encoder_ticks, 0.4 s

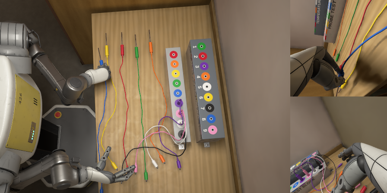R joints -29 9 -36 139 -28 -46 90, 406 -113 213, 54 67 -50, 78 -63 0, 104, tips 9 -10 133, 25 112 135, 7 113 135, -11 113 131. L joints -19 28 -50 124 -51 -98 41, 292 310 69, -9 66 -75, -99 -16 -3, 2, tips 16 -37 134, 17 -63 136, 7 -48 71, -10 -45 62. Torso joints 855. Base. Camera 512 -169 1460, -1 24 -97, 100 2 -1
1715,2150,1633,3629,1733,1526,3077,104,9,-10,133,25,112,135,7,113,135,-11,113,131,1828,2369,1485,3456,1472,938,2517,2,16,-37,134,17,-63,136,7,-48,71,-10,-45,62,855,0,0,2048

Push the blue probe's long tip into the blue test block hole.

1715,2150,1633,3628,1733,1527,3077,104,9,-10,133,25,112,135,7,113,135,-11,113,131,1893,2315,1578,3557,1589,921,2526,0,18,-51,130,19,-50,131,7,-48,68,-11,-46,61,855,0,0,2048
